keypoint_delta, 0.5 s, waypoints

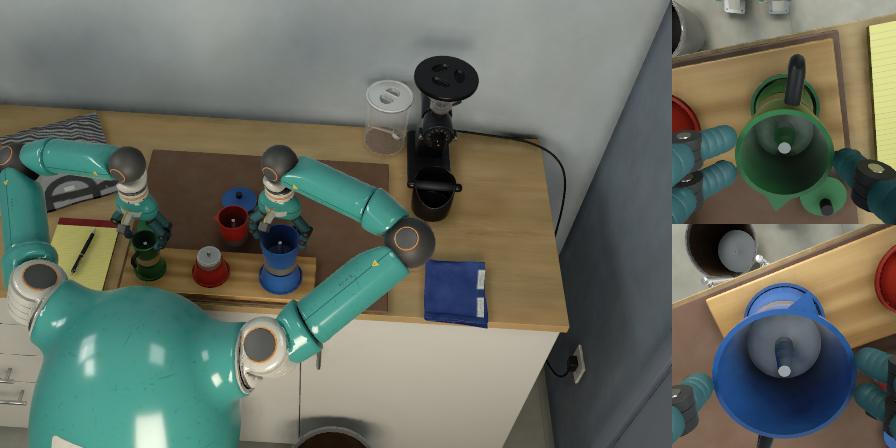R -59 1378 1066, 0 100 1, -94 -1 35, 83, tips 0 -51 145, 12 49 146, -12 50 146. L -359 1414 1082, 0 100 0, -96 0 28, 56, tips 0 38 145, 12 -35 146, -12 -36 146. Base. Camera 1551, 3 78 63, 100 -4 0

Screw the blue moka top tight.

R500485501488499603510501393t500497500i500503500m500504500 L500484499514499420486500582t500504501i500495501m500496501 B500500500
